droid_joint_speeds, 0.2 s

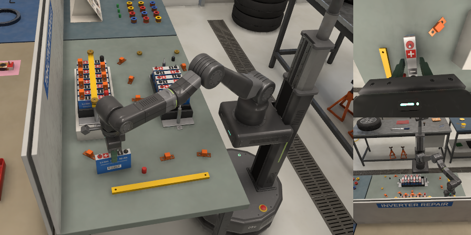R joints -27 64 26 0 89 21, 738 271 75, 0 0 -100, 11 -99 0, 40. Torso joints 407. Base. Camera 765 1121 1067, -21 -70 -68, -97 21 8

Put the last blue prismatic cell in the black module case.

[-0.01, 0.00, 0.02, 0.00, -0.01, 0.01, 1.00, 0.000, 0.000, 0.000, 0.00]
